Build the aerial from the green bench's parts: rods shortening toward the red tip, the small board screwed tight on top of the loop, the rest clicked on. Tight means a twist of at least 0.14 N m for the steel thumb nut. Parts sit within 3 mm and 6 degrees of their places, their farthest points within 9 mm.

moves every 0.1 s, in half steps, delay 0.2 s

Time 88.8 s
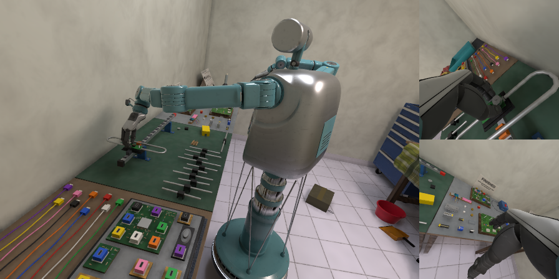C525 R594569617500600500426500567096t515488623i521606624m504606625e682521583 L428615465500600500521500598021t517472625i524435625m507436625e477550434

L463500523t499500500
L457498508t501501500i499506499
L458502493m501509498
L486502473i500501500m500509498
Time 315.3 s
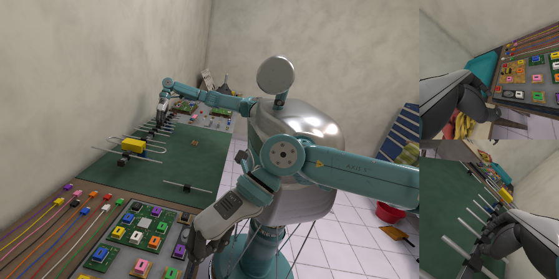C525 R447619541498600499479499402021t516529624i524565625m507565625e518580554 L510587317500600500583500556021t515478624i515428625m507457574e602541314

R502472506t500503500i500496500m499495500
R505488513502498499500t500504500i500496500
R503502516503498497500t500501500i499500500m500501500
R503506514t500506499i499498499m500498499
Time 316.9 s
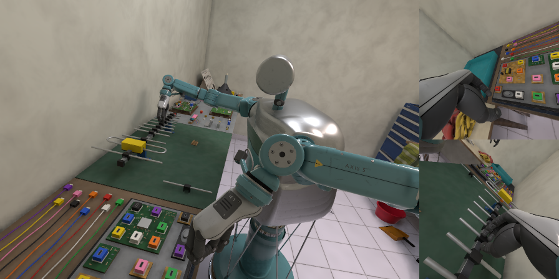C525 R448614544499600500480500402016t515532624i524566626m506562625e517577554 L510587317500600500583500556021t515478624i515428625m507457574e602541314

hold
hold
hold
R509500482
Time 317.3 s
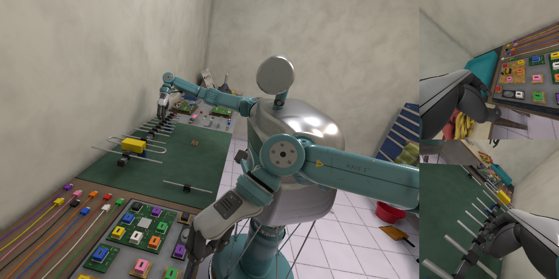C525 R448612544499600500480500402016t515532624i524563626m506562625e517577553 L510586317500600500583500556021t515478624i515428625m507457574e602541314

R517502458
R529500431e536514530
R539500410
R547500397
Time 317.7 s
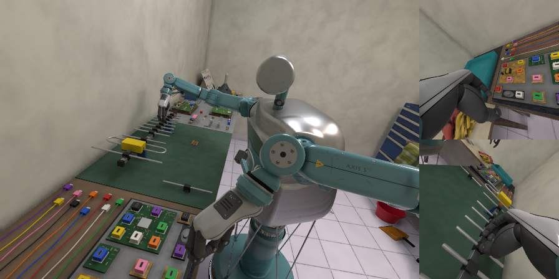C525 R450613538499600501480501402016t515532624i524563626m506562625e519578555 L510586317500600500583500556021t515478624i515428625m507457574e602541313

R547500392
R547500391
R545502391
R545502391e497504497
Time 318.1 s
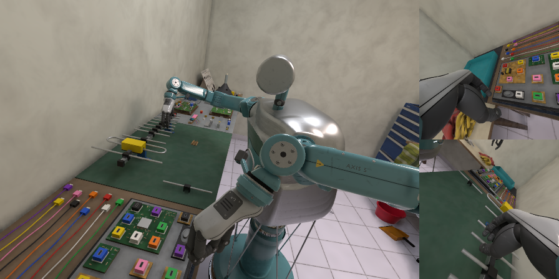C525 R459612517499600501480501402016t515532624i524563626m506562625e526581561 L510586317500600500583500556021t515478624i515428625m507457574e602541314

R545506391t500496500i500503500m500503500
R545508391t500494500i500505500m500505500
R545514393
R545516393
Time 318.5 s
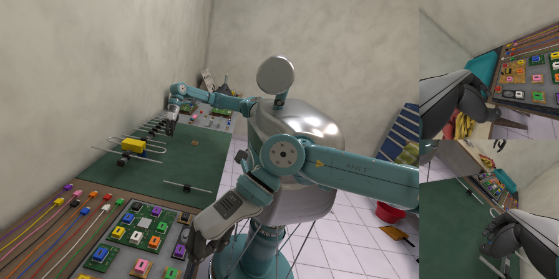C525 R470614492499600501480501402022t515529624i524565625m506565625e525583559 L510586317500600500583500556021t515478624i515428625m507457574e602541314

R545520393
R545524393
R544526396e459522451
R544528396e457522445
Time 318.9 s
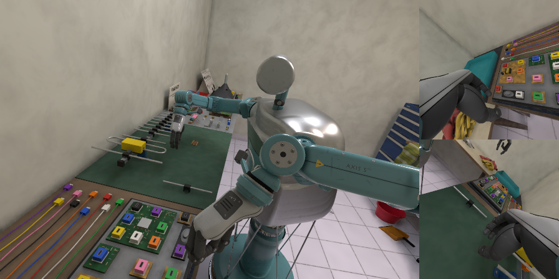C525 R478617472499600501480501402026t515526624i524568626m506567625e520587554 L510587317500600500583500556021t515478624i515428625m507457574e602541313

R544528396
R544530396499500498500
R543530398
R540528403
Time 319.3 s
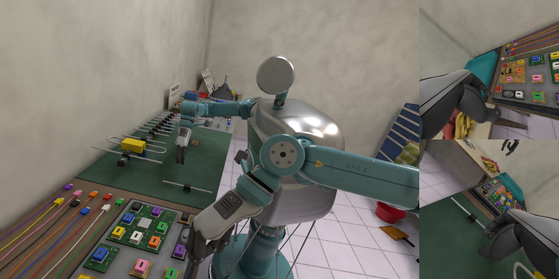C525 R489624448500600501480501402027t515526624i524568626m506567625e509593538 L510587317500600500583500556021t515478624i515428625m507457574e602541314

R536528415
R524530443
R512532473
R504522492
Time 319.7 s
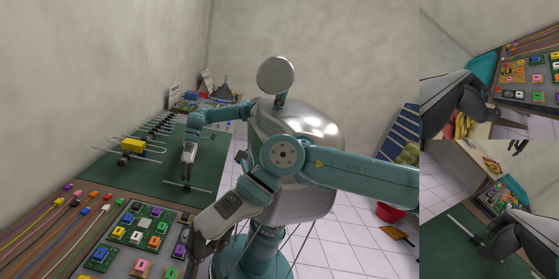C525 R496630430500600501480501402027t515526624i524568626m506567625e504599524 L510587317500600500583500556021t515478624i515428625m507457574e602541314

hold
hold
hold
hold
hold
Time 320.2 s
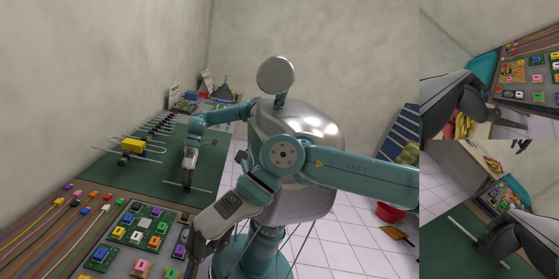C525 R497632429500600500480500402027t515526624i524568626m506567625e505601523 L510587317500600500583500556021t515478624i515428625m507457574e602541314

R497512499
R495524498
R496528499
R498524501
R500516500
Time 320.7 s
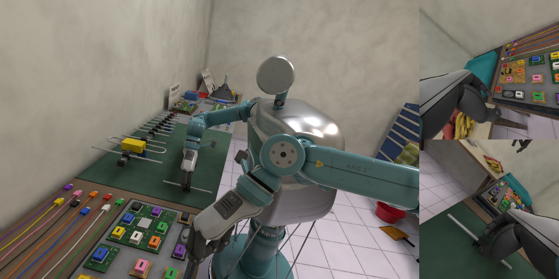C525 R496635429500600500480500402027t515526624i524568626m506567625e505602523 L510587317500600500583500556021t515478624i515428625m507457574e602541314

hold
hold
Rt500503500i500497500m500498500
Rt500505500i500494500m500496500
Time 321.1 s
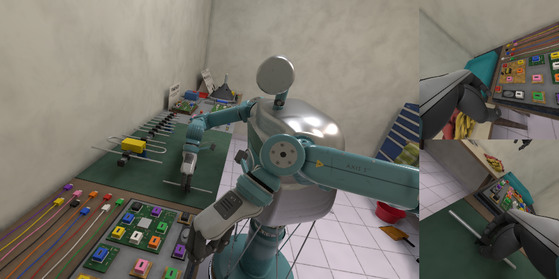C525 R496638429500600500480500402027t515526624i524568626m506567625e506604523 L510587317500600500583500556021t515478624i515428625m507457574e602541314

Rm500496500
Rt500504500i500494500m500496500
Rt500503500i500494500m500496500
Rt500499500i499498499m500496500
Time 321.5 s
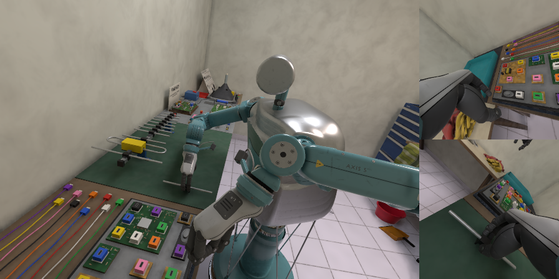C525 R496638429500600500480500402018t515530624i524562626m506564625e506604523 L510587317500600500583500556021t515478624i515428625m507457574e602541314

Rt500501500i499498499m499500500
Rt501510497i499495498m500497498
Rt502519494i499491497m500494497
Rt503524491i498488496m500490496
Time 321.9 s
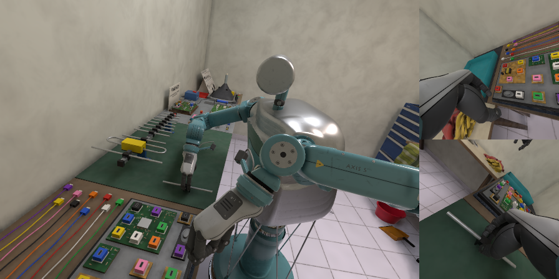C525 R496638429500600500480500402016t515530625i524560625m506561625e506604523 L510587317500600500583500556021t515478624i515428625m507457574e602541314

R500496500
R497482503t503522492i497488496m499490496
R491464510
R474448530
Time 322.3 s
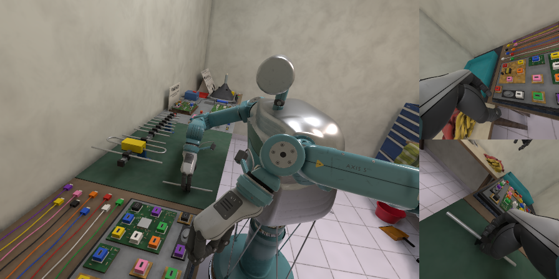C525 R496637429500600500480500402012t515533624i524560625m507561625e506603523 L510587317500600500583500556021t515478624i515428625m507457574e602541314

R460436548
R451430560
R448428563
R446428563500500500500e504450541
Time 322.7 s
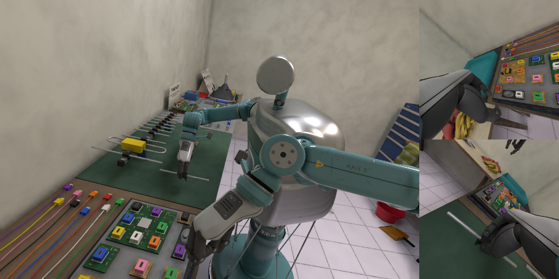C525 R490626436500600500480500402012t515532624i523560625m506560625e505598527 L510587317500600500583500556021t515478624i515428625m507457574e602541314

R446428563
R445430566
R443436567
R438446572
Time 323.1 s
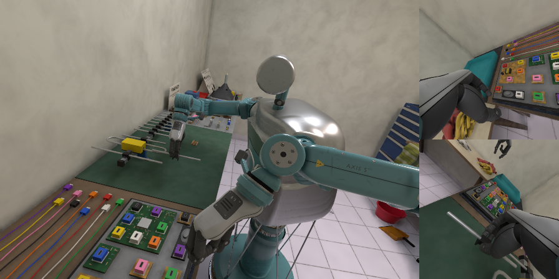C525 R479611450500600500480500402012t515532624i523560625m506560625e505588536 L510586317500600500583500556021t515478624i515428625m507457574e602541313

R435460576
R433476581
R431492581
R432508583
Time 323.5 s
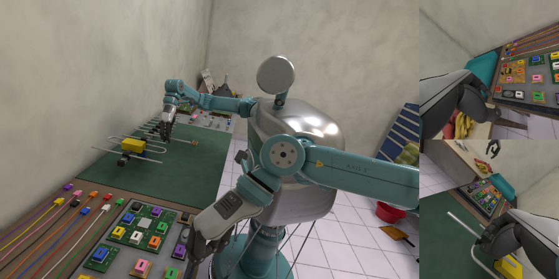C525 R464601467500600500480500402012t515532624i523560625m506560625e507581541 L510587317500600500583500556021t515478624i515428625m507457574e602541313

R432522583
R433532581
R434534578t502521493
R438534572
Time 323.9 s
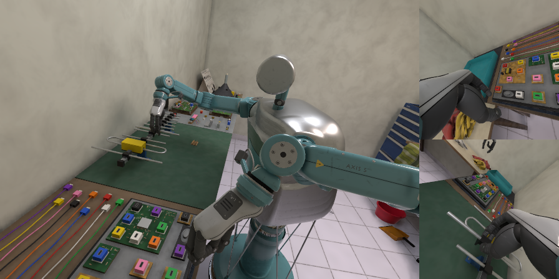C525 R450604484500600500480500402012t515532624i523560625m506560625e508581542 L510587317500600500583500556021t515478624i515428625m507457574e602541313

R446532563
R463532540
R481530519
R494520506
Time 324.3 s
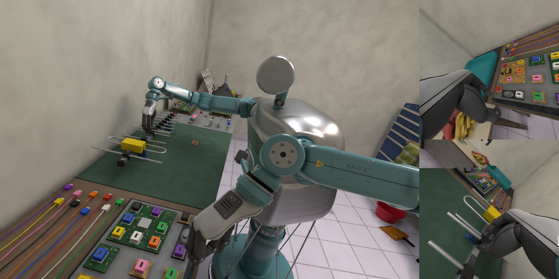C525 R439611497500600500480500402012t514532624i523559625m506560625e506581539 L510586317500600500583500556021t515478624i515428625m507457574e602541313

R499508503
hold
hold
hold
R502504499500504500500e505498509
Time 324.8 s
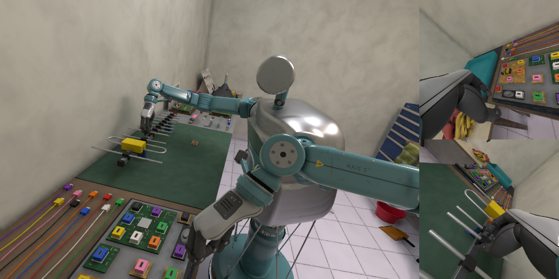C525 R438614498500600500480500402012t514532624i523559625m506560625e506582539 L510587317500600500583500556021t515478624i515428625m507457574e602541313

R503508497497508499500
R504512499497508499500
R502516499499506498500
R500522500500504500500
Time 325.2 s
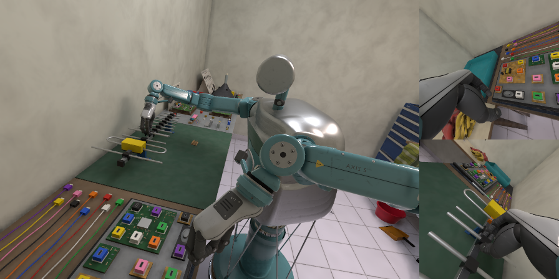C525 R439615497500600499477499403012t514532624i523559625m506560625e507582540 L510587317500600500583500556021t515478624i515428625m507457574e602541313

R500522500500502500500
R500514500
Rt501516494i499491497m499493496
Rt501506498i500497499m500497499
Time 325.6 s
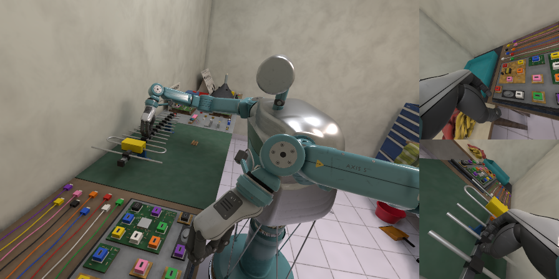C525 R439619497501600499474499403012t514532624i523559625m506560625e508584541 L510586317500600500583500556021t515478624i515428625m507457574e602541313

Rt500499500i500501500m500501500
Ri500502500m500501500
Rt500499500i500502500m500502500
Rt500498500i500503500m500502500
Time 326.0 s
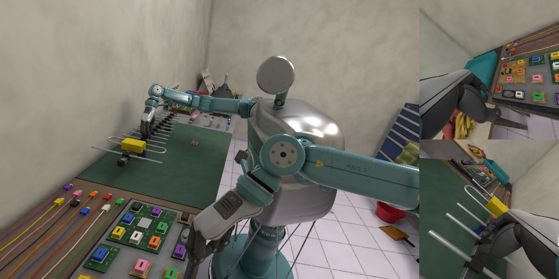C525 R439619497501600499475500403016t514530624i524561626m506562625e508584541 L510587317500600500583500556021t515478624i515428625m507457574e602541313

Rt501497500i499504500m500503500
Rt501497500m500504500
Rt501497500
Rm500504501
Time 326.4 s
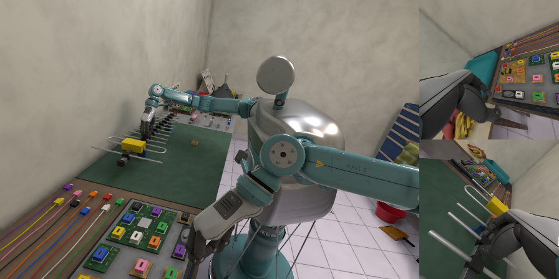C525 R439619497501600499475500403021t514528624i523564625m506563624e508584541 L510587317500600500583500556021t515478624i515428625m507457574e602541313

R500500500t500499500
R500484500t500501500i500499500
R500470500t500502500i501497500m501500501
R502474506501496502500t500504500i501495500m500496500
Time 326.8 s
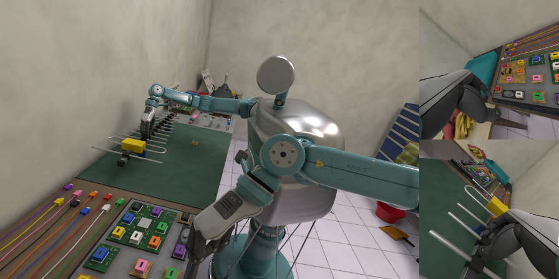C525 R439618497501600499475499403024t515527624i523565625m506566625e508584541 L510587317500600500583500556021t515478624i515428625m507457574e602541313

R503490514501494502500t500504500m500495500
R502500518500494500500t500504500m500496500
R501506516500494500500t500503500
R501516508t501504499i500497499m500498499
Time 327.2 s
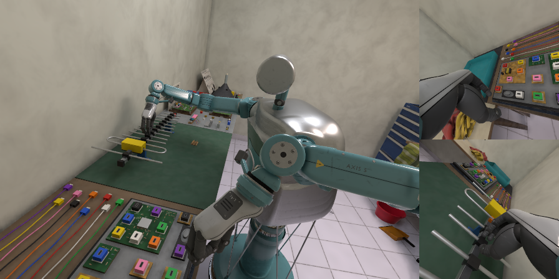C525 R439615499500600500477500403016t515530624i524560626m506562625e508582541 L510587317500600500583500556021t515478624i515428625m507457574e602541313

R501524504t500500501i500501500m500499500
R501530502t500503499i500498499m500498499
R501538504t501510497i499496499m500495499
R499536504t500500501i500503501m500501501
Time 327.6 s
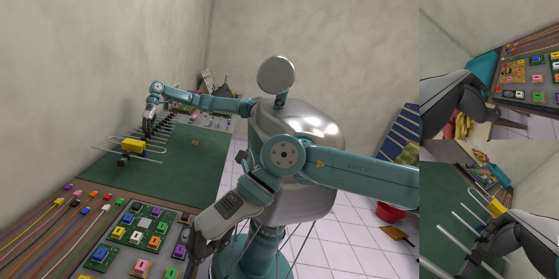C525 R439616500499600499480499402011t515533624i523558625m506560624e508583542 L510586317500600500583500556021t515478624i515428625m507457574e602541313

R501532508t500497501i501505502m500504502
R500518511i501507503m500506503
R501500508t500496500i501510503m500508503
R499486504i501509502m500507502
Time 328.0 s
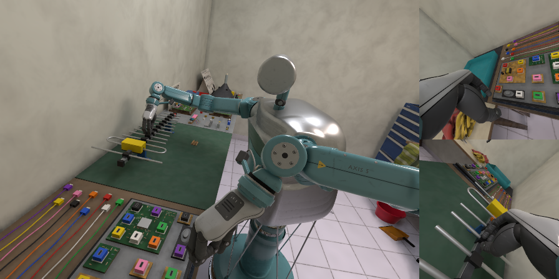C525 R439617500499600498480498402009t515534624i523557624m506559624e508584542 L510587317500600500583500556021t515478624i515428625m507457574e602541313

R501476502i501508502m500506502
R502476499i500501500m500501500
Ri500497499m500498499
Ri500496499m500497499
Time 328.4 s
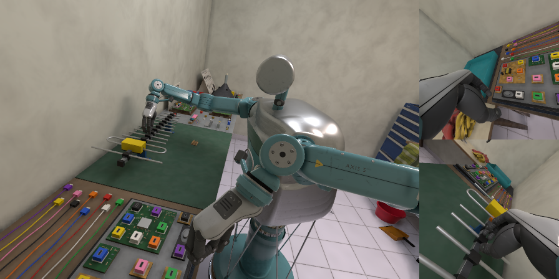C525 R440613501500600499480499402019t515532624i524567627m506566627e508582542 L510586317500600500583500556021t515478624i515428625m507457574e602541314

hold
hold
R500482500t500493501i500506500m500506500
R498460501t500488501i500512500m500512500
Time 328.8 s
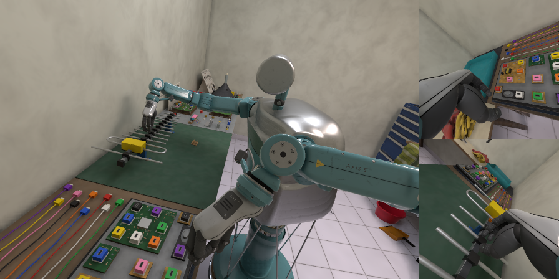C525 R440613501500600500479500402016t515531624i524563626m506563626e507582542 L510586317500600500583500556021t515478624i515428625m507457574e602541313

R499434498t500483500i500516500m500516500e490462495
R499420498t500484500i500516500m500516500e489454493
R500428500
R500450500
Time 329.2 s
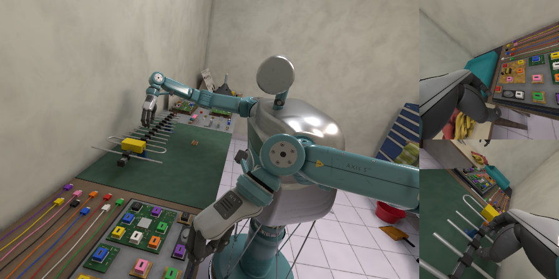C525 R439603501500600500479500402044t515518625i524577626m506577626e506578541 L510586317500600500583500556021t515478624i515428625m507457574e602541313

R500476500
R500492500
hold
hold
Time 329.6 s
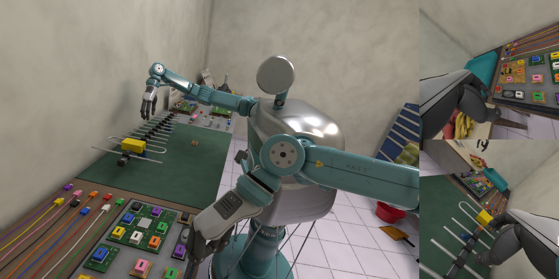C525 R439594501500600500479500402059t515510625i524584626m506584626e505572540 L510587317500600500583500556021t515478624i515428625m507457574e602541313

hold
hold
hold
hold
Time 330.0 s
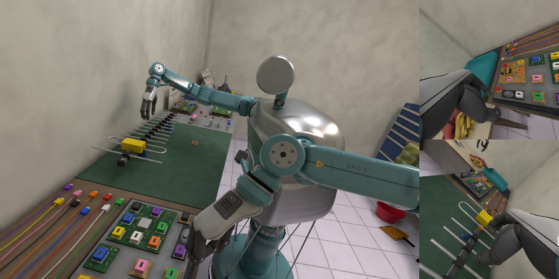C525 R439594501500600500479500402059t515510625i524584626m506584626e505572539 L510586317500600500583500556021t515478624i515428625m507457574e602541313

hold
hold
hold
hold
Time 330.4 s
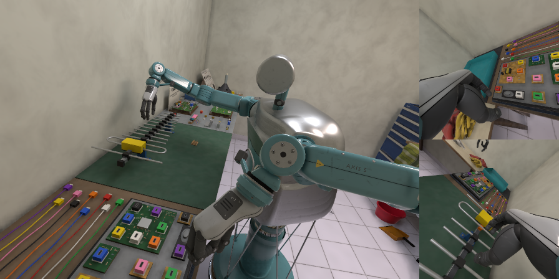C525 R439594501500600500479500402059t515510625i524584626m506584626e505572539 L510586317500600500583500556021t515478624i515428625m507457574e602541313

done
